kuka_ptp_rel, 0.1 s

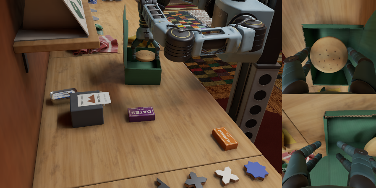R joints 97 50 -87 129 79 -90 -10, 426 -134 929, 34 0 -94, 2 100 0, 37, tips 19 -26 131, 19 27 131, -19 26 131, -19 -27 131. L joints 87 21 -78 99 -91 101 76, 431 25 914, 0 0 -100, 100 -1 0, 86, tips 19 51 132, 19 -51 132, -19 -51 132, -19 51 132. Torso joints 598. Base. Camera 486 1124 1396, -3 -85 -53, -100 2 3

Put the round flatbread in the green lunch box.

R: GRIP(37.0)
L: PTP_REL {A1 -0.98, A2 -0.23, A3 -0.94, A4 -1.12, A5 -1.25, A6 -1.22, A7 -1.00}
L: GRIP(70.7)
